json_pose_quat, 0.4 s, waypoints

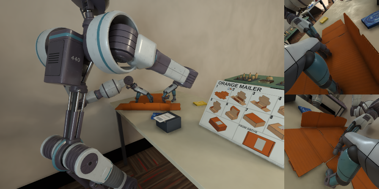R 747 -133 10, -9 9 -99, -74 66 13, 34, tips 24 20 139, 23 96 141, 8 54 93. L 615 50 20, 2 -1 -100, -47 88 -2, 113, tips 21 11 152, 30 -122 155, 6 -122 153. Base. Camera -433 -581 481, 81 50 -29, 50 -86 -9
{"right": {"position": [0.747, -0.133, 0.010], "rotation": [0.023, 0.409, -0.910, -0.060], "gripper": 0.034, "thumb": [0.024, 0.020, 0.139], "index": [0.023, 0.096, 0.141], "middle": [0.008, 0.054, 0.093]}, "left": {"position": [0.615, 0.050, 0.020], "rotation": [0.009, -0.241, 0.971, -0.008], "gripper": 0.113, "thumb": [0.021, 0.011, 0.152], "index": [0.030, -0.122, 0.155], "middle": [0.006, -0.122, 0.153]}, "base": [0.000, 0.000, 0.000]}

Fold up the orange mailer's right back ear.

{"right": {"position": [0.746, -0.122, 0.005], "rotation": [0.027, 0.409, -0.910, -0.063], "gripper": 0.035, "thumb": [0.024, 0.021, 0.139], "index": [0.023, 0.095, 0.140]}, "left": {"position": [0.613, 0.053, -0.006], "rotation": [-0.004, -0.239, 0.971, 0.003], "gripper": 0.111, "thumb": [0.022, 0.007, 0.153], "index": [0.029, -0.123, 0.155], "middle": [0.006, -0.124, 0.155]}}
